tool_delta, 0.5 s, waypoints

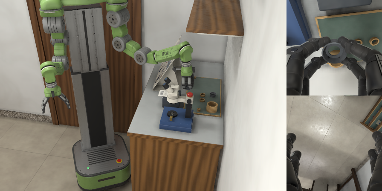R -526 1030 1477, 0 100 0, 96 0 29, 126, tips 18 -74 147, 18 74 147, -18 74 147, -18 -74 147. L 274 991 1635, 15 99 -4, 34 -2 94, 11, tips 19 13 146, 18 -14 145, -18 -14 145, -18 15 145. Base. Camera 1155, -1 54 84, 100 1 0

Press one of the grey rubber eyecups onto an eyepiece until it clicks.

R500500500500500500500i500500500m500500500 L532393340496461491489t499486494i500522490m500521490r500479491 B500500500
